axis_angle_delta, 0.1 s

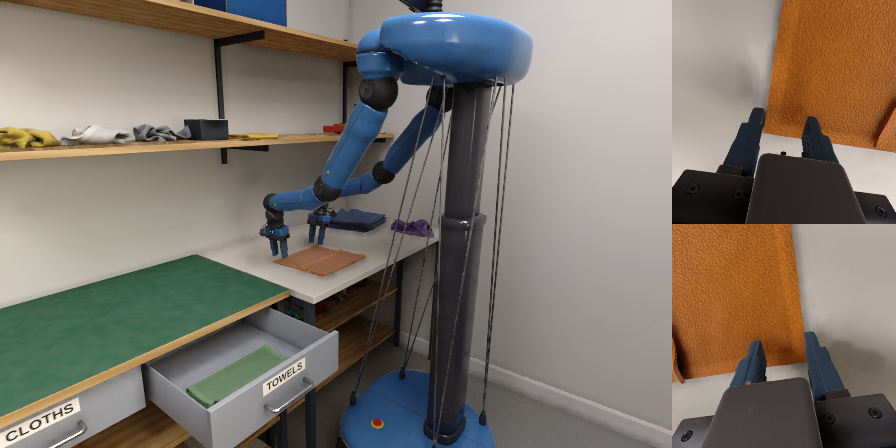R 588 -85 836, -1 23 -97, 100 4 -1, 42. L 584 144 837, 0 -14 -99, -100 -4 0, 42. Base. Camera -585 1248 1383, 60 -76 -25, -78 -62 1

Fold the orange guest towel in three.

right position: 0.1 0.0 -0.1; rotation: 0.10 -0.78 -0.62 0.1
left position: 0.1 0.0 -0.2; rotation: 0.94 0.15 0.32 0.1
base: 0.0 0.0 0.0
